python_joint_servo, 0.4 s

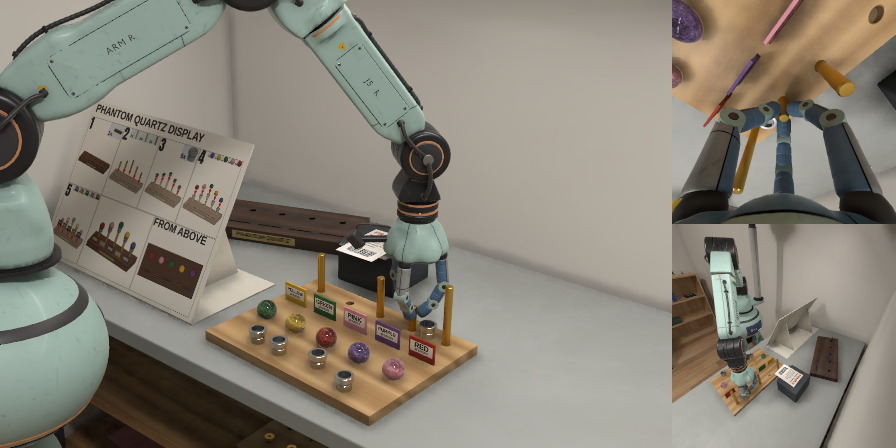R joints 37 48 89 7 37 -53, 423 -347 53, 0 0 -100, 98 17 0, 9, tips 0 -13 146, 11 6 147, -11 6 147. Torso joints 282. Base. Camera -584 -999 683, 72 58 -38, 63 -78 1
arm.servo_j([0.653, 0.843, 1.545, 0.120, 0.653, -0.919])
arm.gripper.move(0.009)
arm.move_thumb(0.000, -0.013, 0.146)
arm.move_index(0.011, 0.006, 0.147)
arm.move_middle(-0.011, 0.006, 0.147)
torso.move(0.282)
base.move(0.000, 0.000, 0.000)

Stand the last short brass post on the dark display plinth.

arm.servo_j([0.653, 0.832, 1.548, 0.119, 0.661, -0.918])
arm.gripper.move(0.000)
arm.move_thumb(0.000, 0.003, 0.138)
arm.move_index(-0.008, -0.004, 0.134)
arm.move_middle(0.007, -0.004, 0.134)
